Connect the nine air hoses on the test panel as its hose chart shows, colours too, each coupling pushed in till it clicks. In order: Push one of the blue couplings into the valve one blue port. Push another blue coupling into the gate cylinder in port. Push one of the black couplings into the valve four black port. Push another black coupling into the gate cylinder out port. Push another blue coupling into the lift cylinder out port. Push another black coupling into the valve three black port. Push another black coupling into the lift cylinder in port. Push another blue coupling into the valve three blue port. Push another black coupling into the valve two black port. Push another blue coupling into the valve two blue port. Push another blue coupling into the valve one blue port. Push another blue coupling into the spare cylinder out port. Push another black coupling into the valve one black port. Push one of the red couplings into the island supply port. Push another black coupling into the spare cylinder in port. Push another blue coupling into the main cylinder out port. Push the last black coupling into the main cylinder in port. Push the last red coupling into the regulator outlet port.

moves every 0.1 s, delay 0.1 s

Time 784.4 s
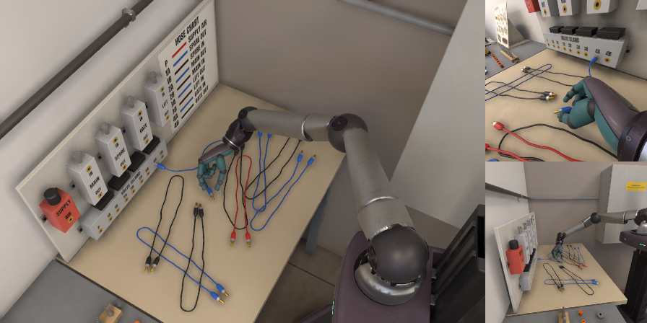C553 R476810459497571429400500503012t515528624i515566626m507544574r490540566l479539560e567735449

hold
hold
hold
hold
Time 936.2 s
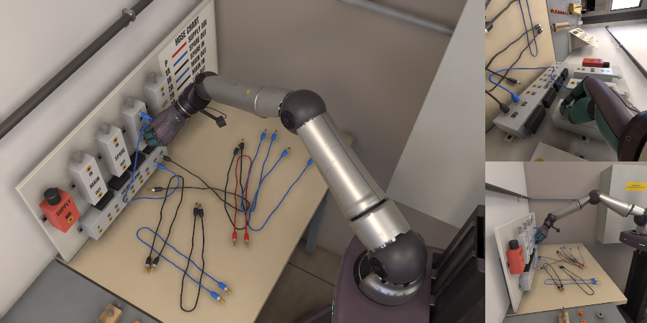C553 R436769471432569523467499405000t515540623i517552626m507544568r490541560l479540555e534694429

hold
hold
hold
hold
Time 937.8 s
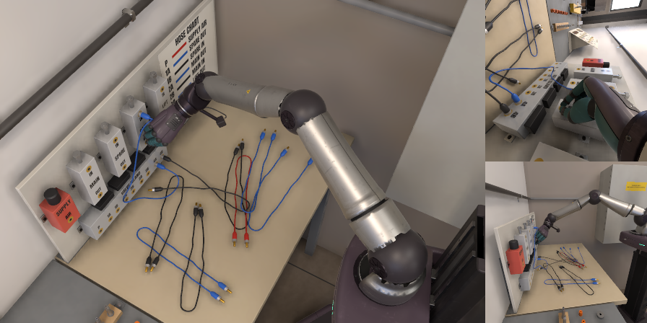C553 R436769471432569523467499405000t515540623i517552626m507544568r490541560l479540555e534694429

hold
hold
hold
hold
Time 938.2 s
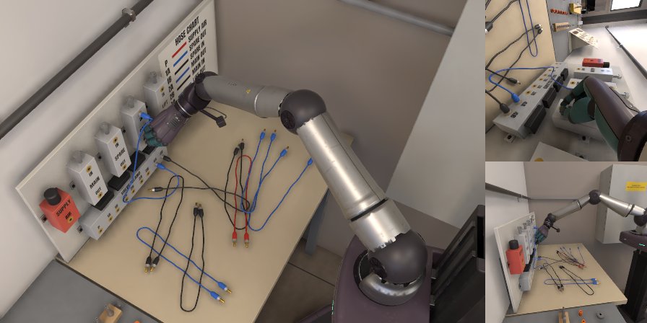C553 R436769471432569523467499405000t515540623i517552626m507544568r490541560l479540555e534694429

hold
hold
hold
hold
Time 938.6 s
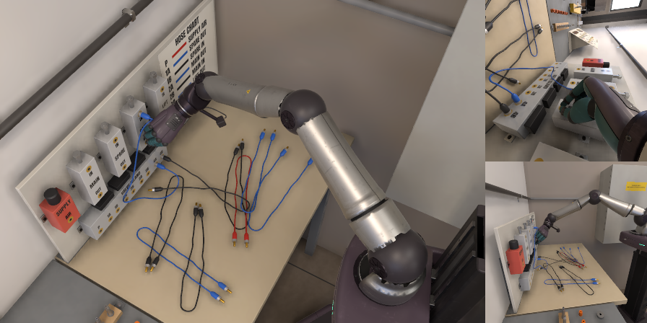C553 R436769471432569523467499405000t515540623i517552626m507544568r490541560l479540555e534694429

hold
hold
hold
hold
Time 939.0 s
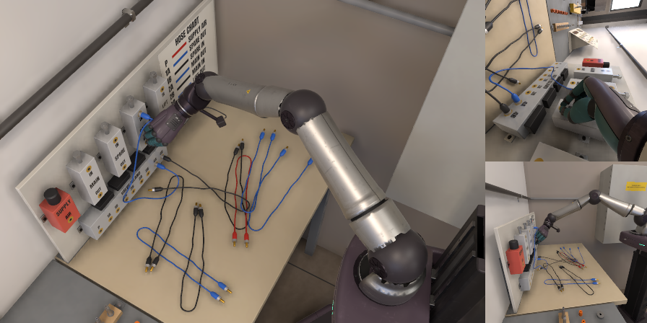C553 R436769471432569523467499405000t515540623i517552626m507544568r490541560l479540555e534694429

hold
hold
hold
hold
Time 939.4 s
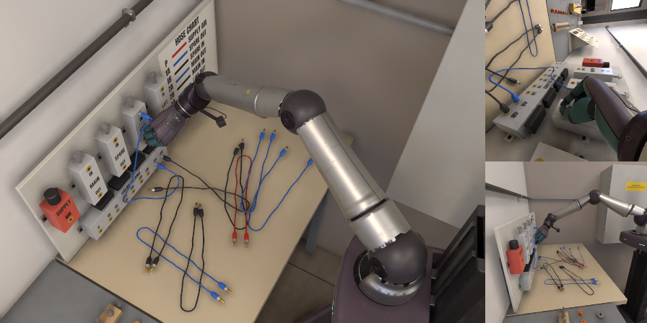C553 R436769471432569523467499405000t515540623i517552626m507544568r490541560l479540555e534694429

hold
hold
hold
hold
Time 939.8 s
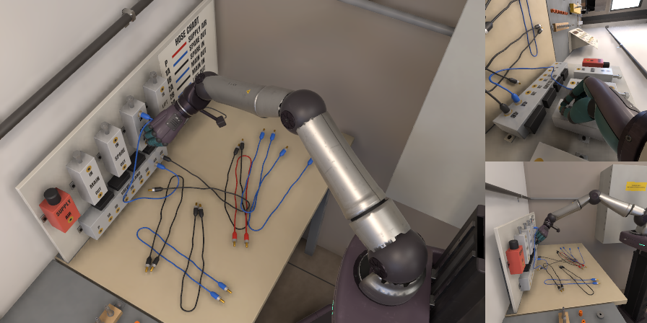C553 R436769471432569523467499405000t515540623i517552626m507544568r490541560l479540555e534694429

hold
hold
hold
hold
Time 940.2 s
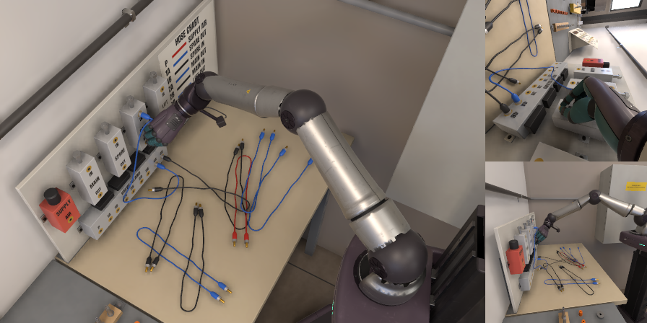C553 R436769471432569523467499405000t515540623i517552626m507544568r490541560l479540555e534694429

hold
hold
hold
hold
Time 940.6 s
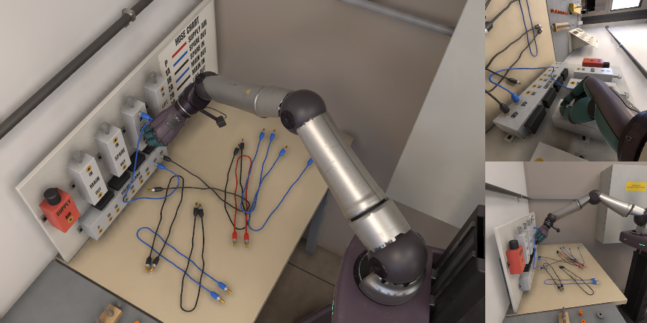C553 R436769471432569523467499405000t515540623i517552626m507544568r490541560l479540555e534694429

hold
hold
hold
hold
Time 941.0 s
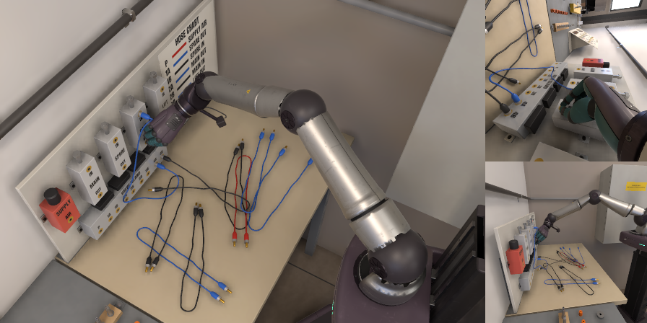C553 R436769471432569523467499405000t515540623i517552626m507544568r490541560l479540555e534694429

hold
hold
hold
hold
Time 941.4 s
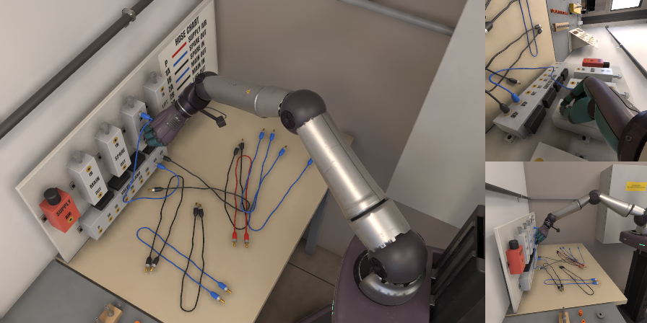C553 R436769471432569523467499405000t515540623i517552626m507544568r490541560l479540555e534694429

hold
hold
hold
hold
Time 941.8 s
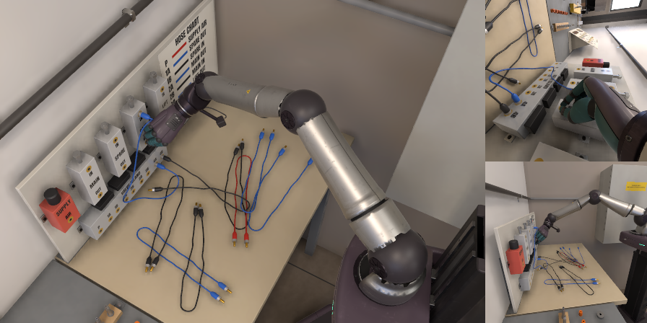C553 R436769471432569523467499405000t515540623i517552626m507544568r490541560l479540555e534694429

hold
hold
hold
hold
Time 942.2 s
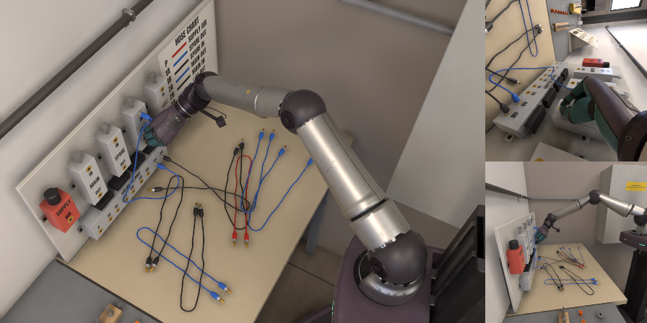C553 R436769471432569523467499405000t515540623i517552626m507544568r490541560l479540555e534694429

hold
hold
hold
hold
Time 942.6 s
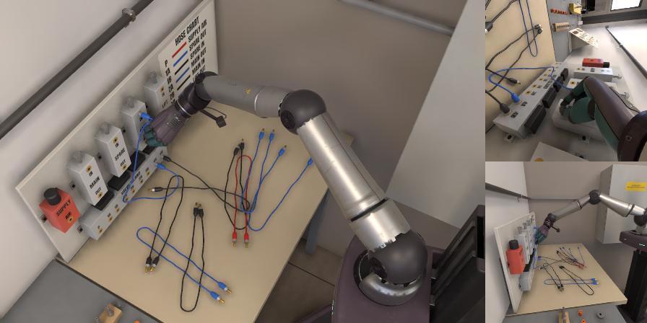C553 R436769471432569523467499405000t515540623i517552626m507544568r490541560l479540555e534694429

hold
hold
hold
hold
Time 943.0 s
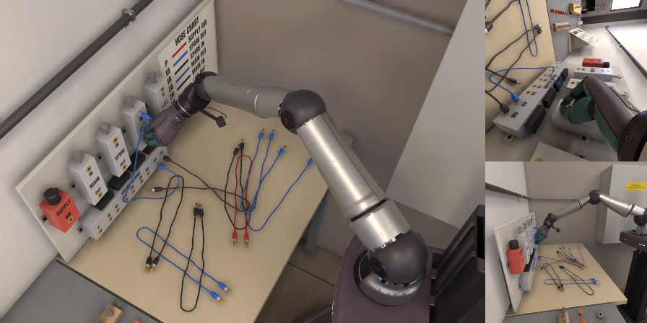C553 R436769471432569523467499405000t515540623i517552626m507544568r490541560l479540555e534694429

hold
hold
hold
hold
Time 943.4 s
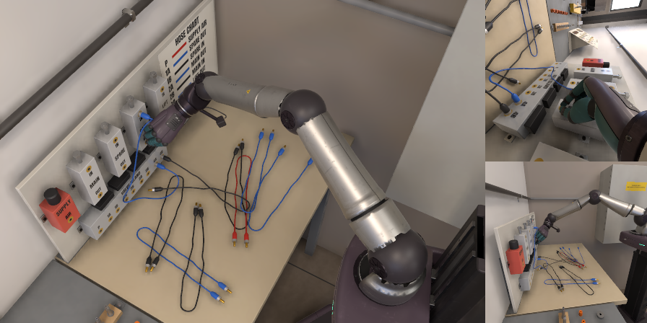C553 R436769471432569523467499405000t515540623i517552626m507544568r490541560l479540555e534694429

hold
hold
hold
hold
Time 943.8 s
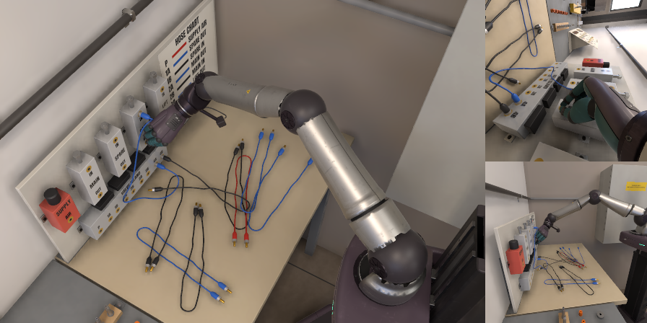C553 R436769471432569523467499405000t515540623i517552626m507544568r490541560l479540555e534694429

hold
hold
hold
hold
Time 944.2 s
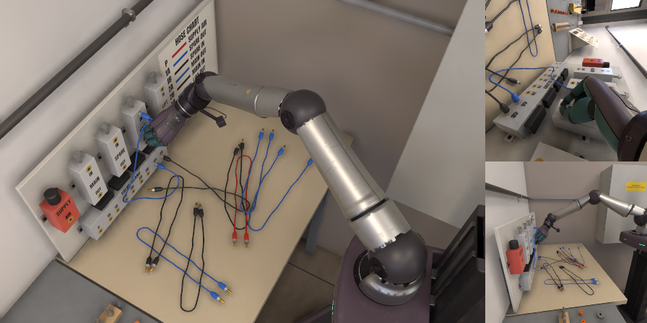C553 R436769471432569523467499405000t515540623i517552626m507544568r490541560l479540555e534694429

hold
hold
hold
hold
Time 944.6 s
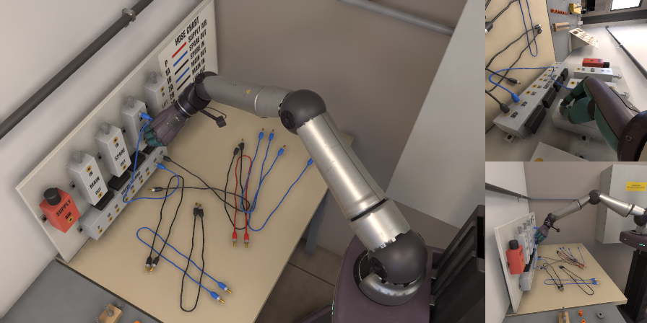C553 R436769471432569523467499405000t515540623i517552626m507544568r490541560l479540555e534694429

hold
hold
hold
hold
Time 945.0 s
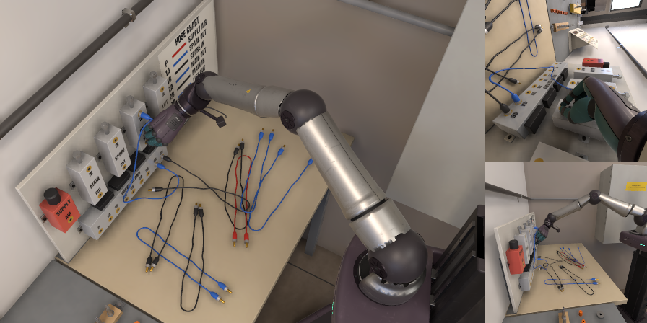C553 R436769471432569523467499405000t515540623i517552626m507544568r490541560l479540555e534694429

hold
hold
hold
hold
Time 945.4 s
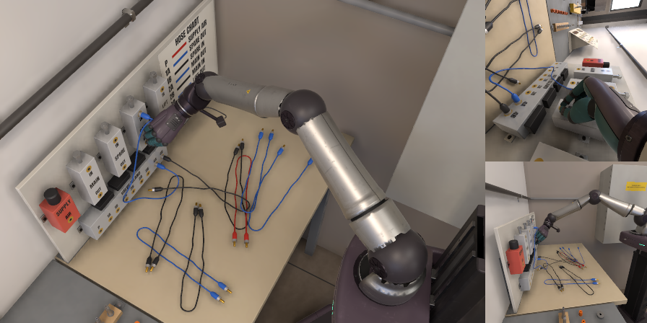C553 R436769471432569523467499405000t515540623i517552626m507544568r490541560l479540555e534694429

hold
hold
hold
hold
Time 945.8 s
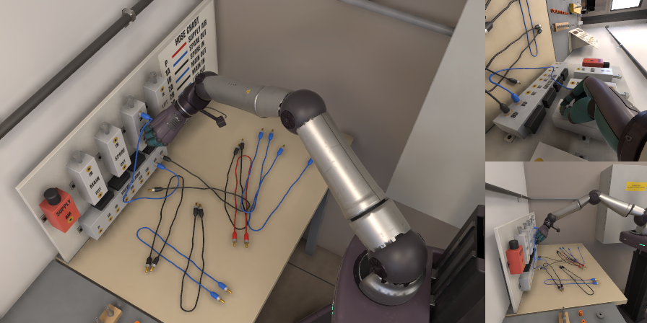C553 R436769471432569523467499405000t515540623i517552626m507544568r490541560l479540555e534694429

hold
hold
hold
hold
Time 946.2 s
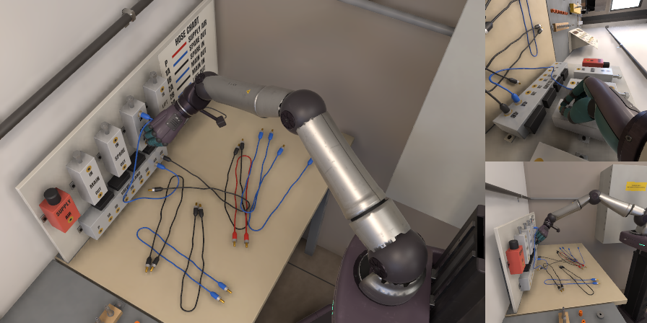C553 R436769471432569523467499405000t515540623i517552626m507544568r490541560l479540555e534694429

hold
hold
hold
hold
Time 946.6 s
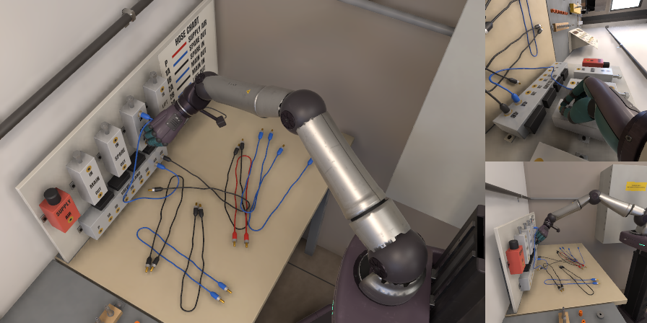C553 R436769471432569523467499405000t515540623i517552626m507544568r490541560l479540555e534694429

hold
R502499499
R509500499t500501499i500499499m500500501r500500501l500500501
R519500499501500500500t500494500i499506500m500500503r500500502l500500502
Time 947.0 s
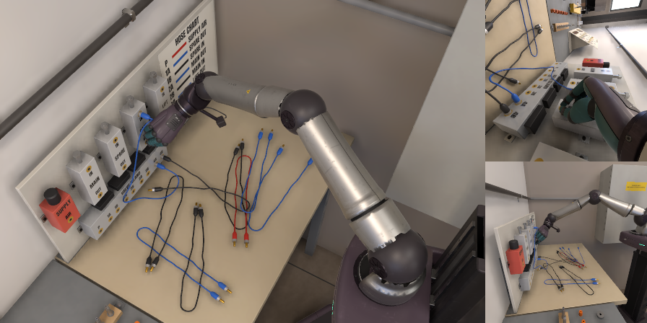C553 R436769471432569523467499405000t515540623i517552626m507544568r490541560l479540555e534694429

R533499501t499487501i498514501m500500505r499501503l500499504
R544497503t499487501i498515501m500500505r499500503l501499504e526478504
R551492506500500499500i499510500m500500502e530476504
R554489507499499498500m499500501r500500502
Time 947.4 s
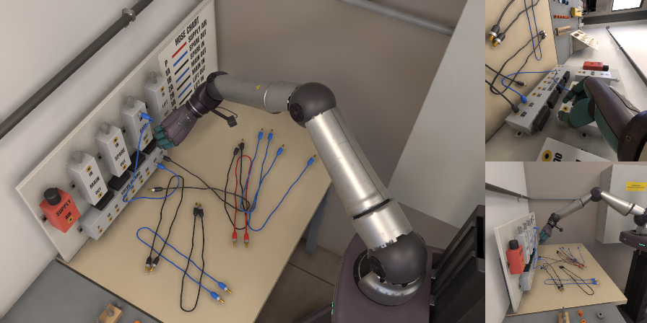C553 R445769471432569524467500406012t514528624i515565626m507544573r490541564l479539559e539689430

R555486506t501500500r500499501
R554483504499498497500m500500501
R553479501499497496500r500499501
R552476497498496494500
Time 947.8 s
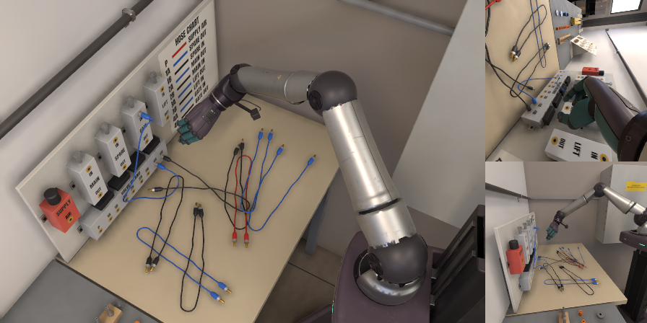C553 R462765474433571523468500405014t515527624i516567626m506544574r490541565l479539560e548682430

R550473493498494493500e520475489
R547471489497493492500e518476488
R543471487497491491500
R537472486498491491500
